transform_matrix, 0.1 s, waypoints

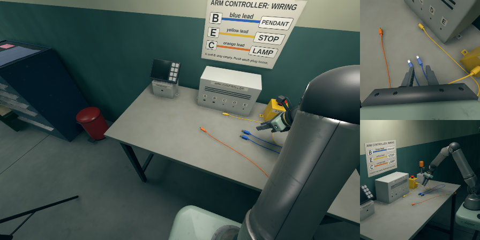R 554 -65 105, 29 43 -85, 83 -56 0, 30. Base. Camera 7 176 630, 64 22 -74, 32 -95 0
matrix: 0.477 0.829 0.292 0.554 0.706 -0.559 0.435 -0.065 0.524 -0.001 -0.852 0.105; gripper: 0.030
base: 0.000 0.000 0.000

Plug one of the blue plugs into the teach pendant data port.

matrix: 0.305 0.934 0.188 0.539 0.795 -0.358 0.490 -0.041 0.525 0.000 -0.851 0.080
